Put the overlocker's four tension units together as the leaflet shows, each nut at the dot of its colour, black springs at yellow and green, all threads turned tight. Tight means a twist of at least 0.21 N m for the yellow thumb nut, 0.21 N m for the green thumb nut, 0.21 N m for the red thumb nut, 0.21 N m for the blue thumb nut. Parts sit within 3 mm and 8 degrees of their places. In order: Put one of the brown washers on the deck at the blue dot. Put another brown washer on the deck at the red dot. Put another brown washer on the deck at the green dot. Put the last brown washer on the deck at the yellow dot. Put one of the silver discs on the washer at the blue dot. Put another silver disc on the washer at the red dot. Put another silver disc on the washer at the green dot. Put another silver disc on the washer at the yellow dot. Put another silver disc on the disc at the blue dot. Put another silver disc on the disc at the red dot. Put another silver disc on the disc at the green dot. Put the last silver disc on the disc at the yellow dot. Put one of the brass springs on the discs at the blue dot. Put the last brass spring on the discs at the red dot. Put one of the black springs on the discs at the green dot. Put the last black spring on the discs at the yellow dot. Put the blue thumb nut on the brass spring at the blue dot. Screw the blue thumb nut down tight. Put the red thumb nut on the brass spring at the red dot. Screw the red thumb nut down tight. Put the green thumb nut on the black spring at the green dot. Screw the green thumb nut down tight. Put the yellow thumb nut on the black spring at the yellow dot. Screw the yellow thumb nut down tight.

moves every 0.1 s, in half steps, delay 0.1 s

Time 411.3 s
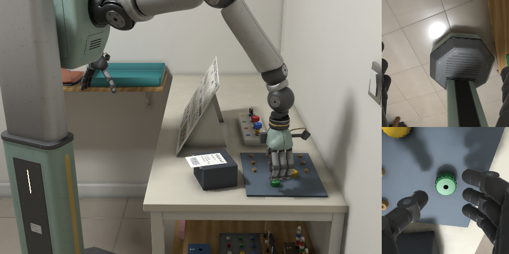C523 R561670568499600500520500402039t500471645i523527646m500528646r477527646e515535567 L396656747500600500590500456126t500576645i523426647m500426647r477426647e331550754

R498520498
R498526500
R500524500
R498518498
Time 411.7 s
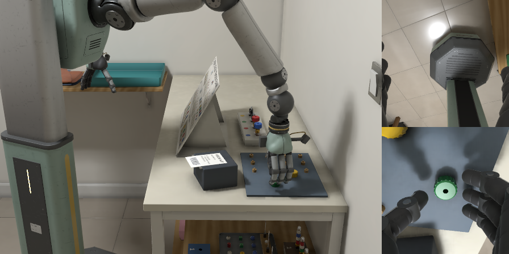C523 R561674568499600500520500402039t500471645i523527646m500528646r477527646e516538568 L396656747500600500590500456126t500576645i523426647m500426647r477426647e331550754

R498510498
R496504500
R496502500
hold
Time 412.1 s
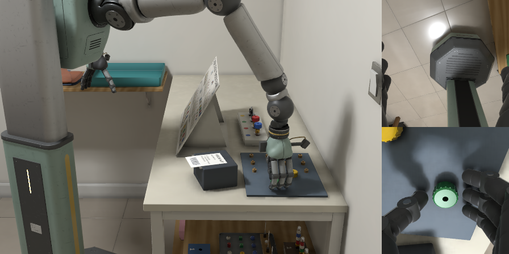C523 R561677568499600500520500402039t500471645i523527646m500528646r477527646e517540569 L396656747500600500590500456126t500576645i523426647m500426647r477426647e331550754

hold
Rt500502500i500499500m500499500r500499500
Rt500505500i500495500m500495500r500496500
Rt500505500i500492500m500492500r500492500
Rt500505500i500496500m500495500r500496500
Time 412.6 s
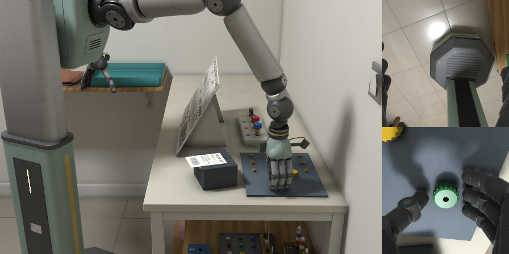C523 R561678568500600500520500402037t500472645i523526646m500526646r477526646e517540569 L396656747500600500590500456126t500576645i523426647m500426647r477426647e331550754

Rt500505500i500496500m500495500r500496500
Rt500505500i500496500m500496500r500496500
Rt500501500i500501500m500499500r500501500
Rt500503499i500500499m500498499r500500499
